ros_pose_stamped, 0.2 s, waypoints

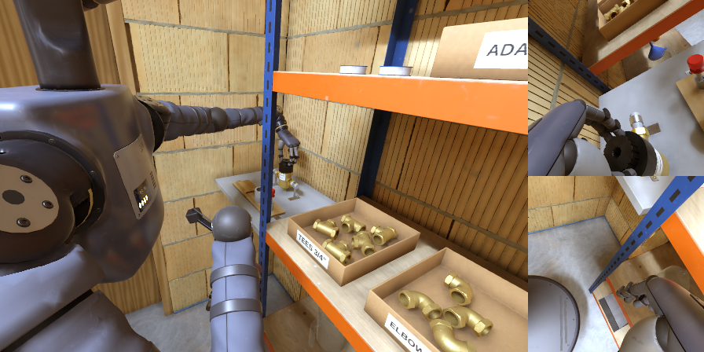R 259 1 902, -32 -21 -92, 55 75 -36, 96, tips 15 -12 123, 21 106 124, 4 106 125, -13 107 122, -28 104 102. L 529 592 1002, 0 0 -100, -56 83 0, 38, tips 18 -20 125, 24 -72 126, 7 -73 126, -10 -43 56, -22 -42 51. Base. Camera 271 -409 1374, 14 91 -40, 99 -14 3
right_pose: {position: {x: 0.2585, y: 0.0007, z: 0.9020}, orientation: {x: -0.314, y: -0.929, z: 0.155, w: 0.118}}
right_gripper: {position: 0.0960}
right_thumb: {thumb_x: 0.0150, thumb_y: -0.0120, thumb_z: 0.1231}
right_index: {index_x: 0.0211, index_y: 0.1056, index_z: 0.1242}
right_middle: {middle_x: 0.0040, middle_y: 0.1063, middle_z: 0.1253}
right_ring: {ring_x: -0.0125, ring_y: 0.1067, ring_z: 0.1216}
right_little: {little_x: -0.0282, little_y: 0.1044, little_z: 0.1022}
left_pose: {position: {x: 0.5293, y: 0.5919, z: 1.0018}, orientation: {x: 0.291, y: -0.957, z: -0.001, w: 0.000}}
left_gripper: {position: 0.0377}
left_thumb: {thumb_x: 0.0176, thumb_y: -0.0198, thumb_z: 0.1248}
left_index: {index_x: 0.0245, index_y: -0.0722, index_z: 0.1258}
left_middle: {middle_x: 0.0066, middle_y: -0.0726, middle_z: 0.1255}
left_ring: {ring_x: -0.0099, ring_y: -0.0428, ring_z: 0.0561}
left_little: {little_x: -0.0219, little_y: -0.0418, little_z: 0.0510}
base: {forward: 0.0000, left: 0.0000, turn_left: 0.000}

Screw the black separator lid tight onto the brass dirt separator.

right_pose: {position: {x: 0.2584, y: 0.0010, z: 0.9020}, orientation: {x: -0.314, y: -0.929, z: 0.155, w: 0.118}}
left_pose: {position: {x: 0.5296, y: 0.5935, z: 1.0015}, orientation: {x: 0.389, y: -0.921, z: -0.001, w: 0.001}}
left_gripper: {position: 0.0424}
left_thumb: {thumb_x: 0.0176, thumb_y: -0.0168, thumb_z: 0.1248}
left_index: {index_x: 0.0245, index_y: -0.0752, index_z: 0.1258}
left_middle: {middle_x: 0.0066, middle_y: -0.0756, middle_z: 0.1255}
left_ring: {ring_x: -0.0100, ring_y: -0.0416, ring_z: 0.0560}
left_little: {little_x: -0.0215, little_y: -0.0418, little_z: 0.0509}
base: {forward: -0.0001, left: 0.0000, turn_left: 0.000}
